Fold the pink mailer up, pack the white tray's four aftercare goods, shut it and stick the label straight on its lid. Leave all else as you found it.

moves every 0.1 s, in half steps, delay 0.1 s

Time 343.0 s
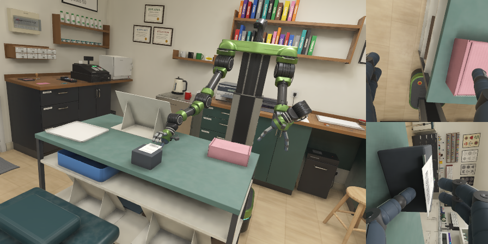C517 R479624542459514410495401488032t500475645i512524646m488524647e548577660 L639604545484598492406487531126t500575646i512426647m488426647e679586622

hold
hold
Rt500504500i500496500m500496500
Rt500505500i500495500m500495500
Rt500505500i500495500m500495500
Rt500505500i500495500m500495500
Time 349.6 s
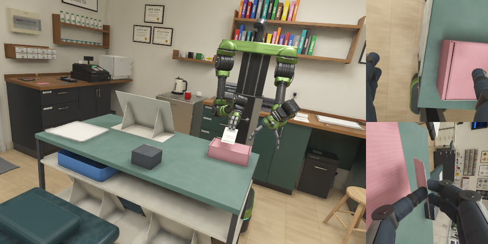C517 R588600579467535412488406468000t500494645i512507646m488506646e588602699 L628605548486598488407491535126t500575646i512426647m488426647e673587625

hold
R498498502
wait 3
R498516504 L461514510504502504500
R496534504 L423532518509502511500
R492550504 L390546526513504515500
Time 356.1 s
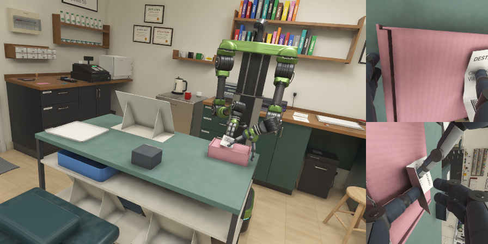C517 R588613581468541414486409462019t500482646i512517646m488517646e586603702 L603627560470595500411472536126t500579644i512426647m488426647e669591633

Lt500484505
Rt500501499 Lt500483505
R500498500
Lt500483506
R502498502 Lt500483506
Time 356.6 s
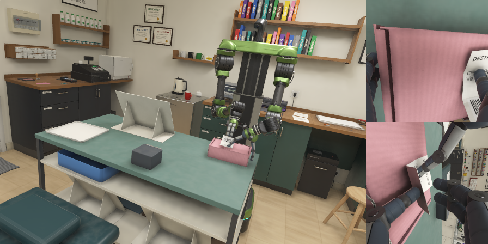C517 R587613581468541414486409462019t500482645i512517646m488517646e586603702 L603627560470595500411472536126t500577644i512426647m488426647e669591633

R506498506t500501500 Lt500482507
R507498510
R509500515t500499500
R507500516 Lt500481507
R505500514t500499500
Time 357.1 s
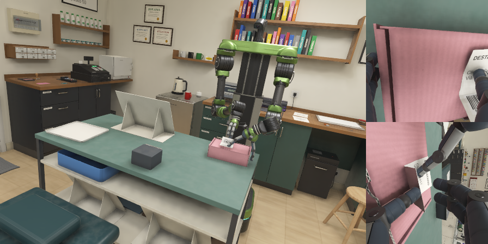C517 R588613583468541414486409462018t500482645i512517646m488517646e586603703 L603627560470595500411472536126t500577645i512426647m488426647e669591633

hold
L502518502
Lt500480506
hold
hold
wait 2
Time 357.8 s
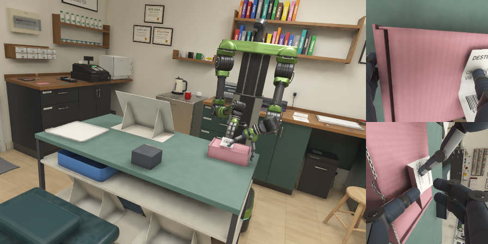C517 R589613584468541414486409462019t500482645i512517646m488517646e586603704 L603627561469595500411472537126t500576645i512426647m488426647e669591633

R502500498
Lt500480507
hold
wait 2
R503500510 Lt500479506
R507500520
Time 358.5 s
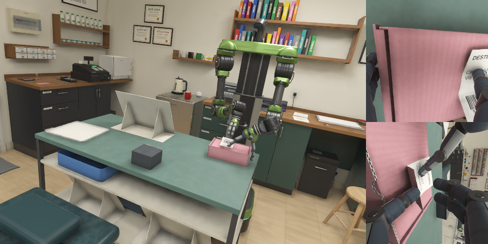C517 R589613584468541414486409462019t500482645i512517646m488517646e586603704 L603627560469595500411472537126t500576645i512426647m488426647e669591633

R512496533
R514492541
R517484549
R517480551
R514484539
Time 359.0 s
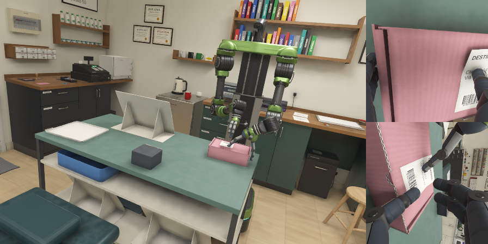C517 R592611591468541414486409462019t500482645i512517646m488517646e585603709 L603627561469595500411472537126t500575645i512426647m488426647e669591633

hold
R502498508
hold
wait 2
R488494507499508488500t500491500i500510500m500510500 L504498502
R473490515497518476500t500482500i500518500m500518500 L502480500
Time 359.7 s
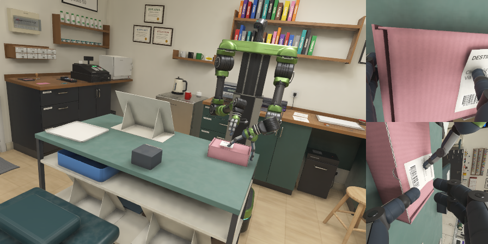C517 R593610595468541414486409462019t500482645i512517646m488517646e584603713 L603627561469595500411472537126t500575645i512426647m488426647e669590632

R461486522496524466500t500478500i500522500m500522500 L494468492
R457484524494526462500 L487470481t500484505
R455484526494526460500t500492500 L483484477t500492503
R455482526494528460500 L485502479t500501500
R454482528494528460500 L491520487498500498500t500506499
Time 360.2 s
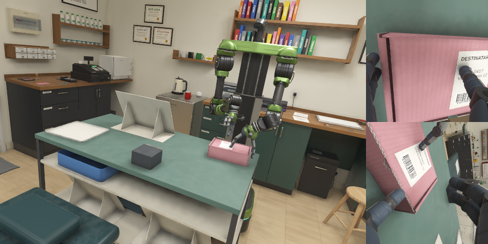C517 R586608599465546418461413468064t500459645i512540646m488540647e584604716 L601623558473596499410475537114t500557651i512426647m488426647e667589630

R454484528494528460500 L494532494t500509497
R455484526494526460500 L498532498t500510497
R455484524494526460500 L500524500t500508497
R453486523494526462500 L500504506t500505498
R453486525494528462500 L501484512t500502499
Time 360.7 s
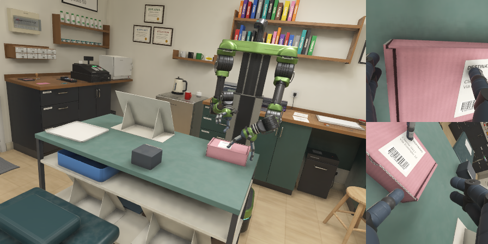C517 R577604604464553423433428481066t500458645i512541646m488541646e584603720 L600626556472596499411474537126t500573647i512426647m488426647e666587628

R453484525494528462500 L506476528
R454482528494528460500 L514478541
R456482528494528460500 L517490547
R458482528494528460500 L518504545
R456484528494526462500 L512520533
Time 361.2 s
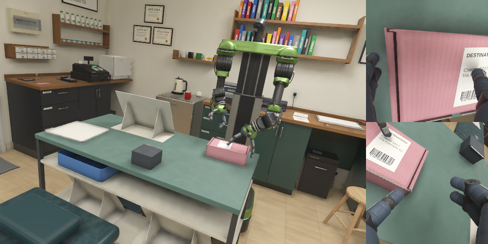C517 R567602609466560428414450499066t500458645i512541646m488541646e586603722 L602623561474597499410476537126t500575646i512426647m488426647e668590632

R455484526494526462500 L507530520
R455484526494526462500 L503528510
R455484526494528462500 L502514506
R456486528496528462500 L504496508
R459486526496526464500 L505480514
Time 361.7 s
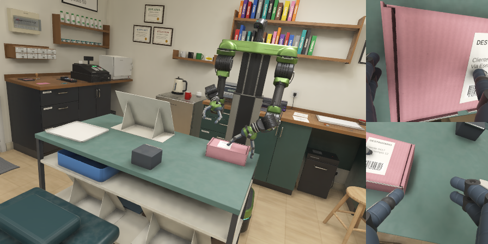C517 R558598614470566431405476518066t500458645i512541646m488541646e588603722 L603626565473596499410475537126t500577645i512426647m488426647e669593636

R469488520495518474500 L509476527
R483492511497510486500 L514478539
R496496506 L518490543
L518502541
L512518531
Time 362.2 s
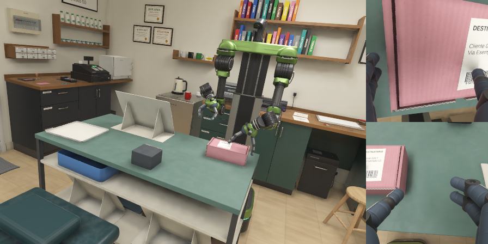C517 R552597618474570433405493530066t500458645i512541646m488541646e589603722 L605623570474597498410476537126t500575645i512426647m488426647e671595640

L507528520
L503524510
L502510506
L502484504
L502460504
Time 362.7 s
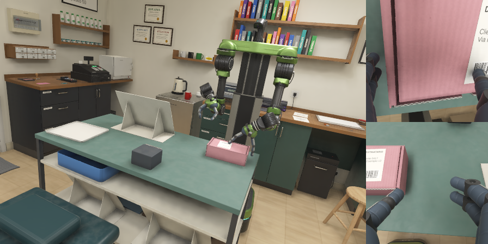C517 R552597618474569433405493530066t500458645i512541646m488541646e589603722 L607627574473596499410476537126t500576645i512426647m488426647e673597644

L500438502
L500432502
L500450502
hold
L502490502
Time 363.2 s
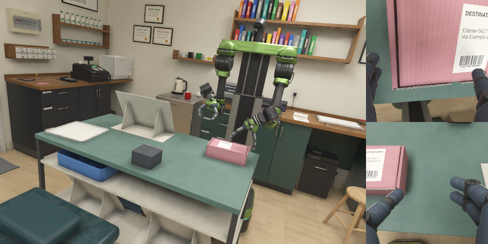C517 R552597618474569433405493530066t500458645i512541646m488541646e589603722 L606617574474597499410476537126t500575645i512426647m488426647e672596642

L502496502
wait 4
R502498504
hold
hold
hold
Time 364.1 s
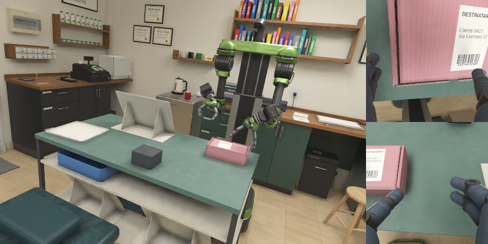C517 R552597618474569433405493530066t500458645i512541646m488541646e589603722 L607616574474597499410476537126t500575645i512426647m488426647e671595642

hold
L532464508488500501500
L563430513476500503500
L589402519466498502500
L593398521466498502500
L567426516474498501500
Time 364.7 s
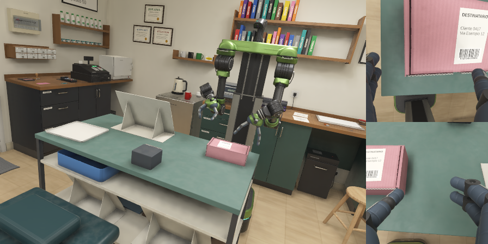C517 R552597618474570433405493530066t500458645i512541646m488541646e589603722 L614607575473596489410479539126t500575645i512426647m488426647e675597645

L538458510
L514486503
hold
hold
hold
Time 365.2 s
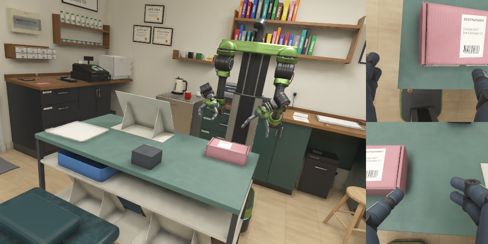C517 R552597618474570433405493530066t500458645i512541646m488541646e589603722 L622598577473594478410483540126t500575645i512426647m488426647e678599648

hold
hold
hold
hold
hold
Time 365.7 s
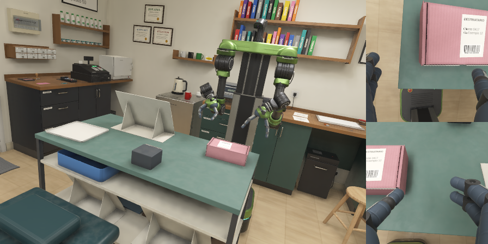C517 R552597618474569433405493530066t500458645i512541646m488541646e589603722 L623598577473594478410483540126t500575645i512426647m488426647e677599648

hold
hold
hold
hold
hold
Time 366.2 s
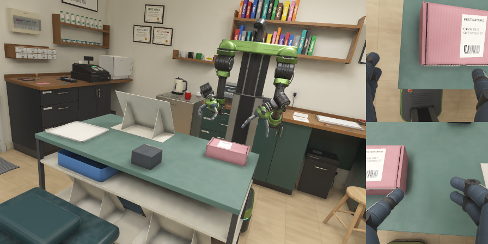C517 R552597618474569433405493530066t500458645i512541646m488541646e589603722 L623598577473594478410483540126t500575645i512426647m488426647e677599648

done
